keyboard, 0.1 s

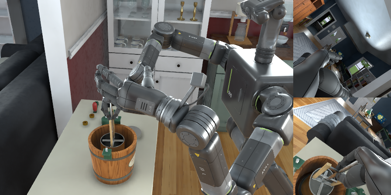R -121 659 979, -7 100 0, -99 -7 8, 2, tips 16 37 124, 25 53 126, 8 55 125, -10 43 56, -22 41 51. L -42 285 619, -33 -16 93, 93 11 35, 96, tips 15 12 123, 21 -106 124, 4 -106 125, -13 -107 122, -28 -104 102. Base. Camera 964, 2 50 87, 100 -4 0

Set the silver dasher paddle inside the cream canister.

R> f6 x2
